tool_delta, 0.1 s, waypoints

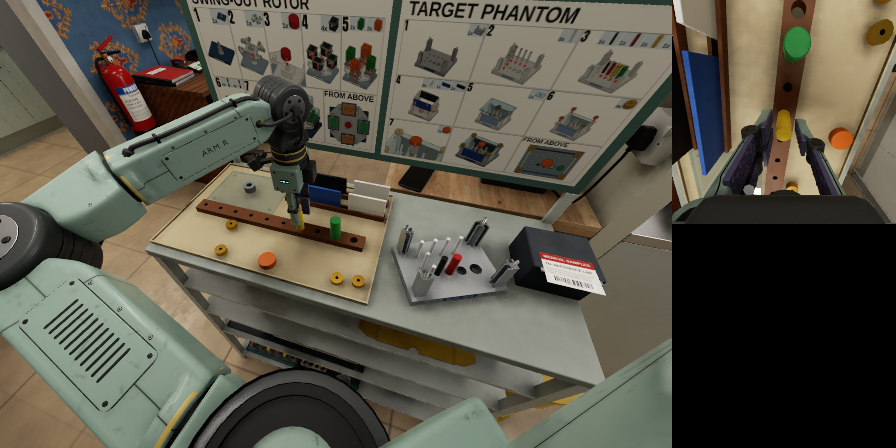R -87 415 423, 0 100 0, -18 0 -98, 29. Base. Head -23 47. Camera 1347, 0 73 68, 100 0 0

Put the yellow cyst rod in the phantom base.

R500500500500500500481 B500500501 E501500
